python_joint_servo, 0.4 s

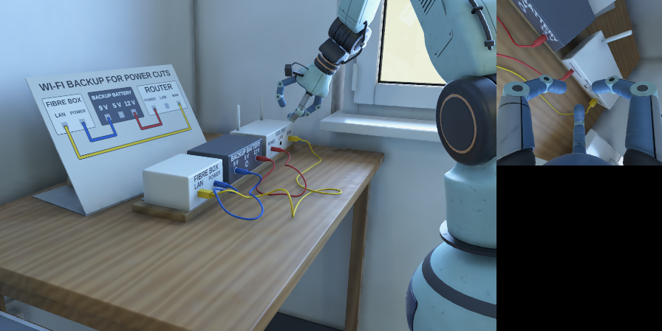R joints 55 24 102 63 39 -36, 413 -415 927, 59 -5 -81, 33 -90 30, 41, tips 0 -29 133, 25 14 133, -25 14 133. Torso joints 185. Base. Camera 3 685 1144, 41 -86 -29, -90 -43 0
arm.servo_j([0.964, 0.421, 1.776, 1.106, 0.689, -0.630])
arm.gripper.move(0.041)
arm.move_thumb(0.000, -0.029, 0.133)
arm.move_index(0.025, 0.014, 0.133)
arm.move_middle(-0.025, 0.014, 0.133)
torso.move(0.185)
base.move(0.000, 0.000, 0.000)

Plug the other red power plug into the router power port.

arm.servo_j([0.977, 0.362, 1.733, 1.004, 0.750, -0.504])
arm.gripper.move(0.054)
arm.move_thumb(0.000, -0.034, 0.135)
arm.move_index(0.030, 0.017, 0.135)
arm.move_middle(-0.030, 0.017, 0.135)
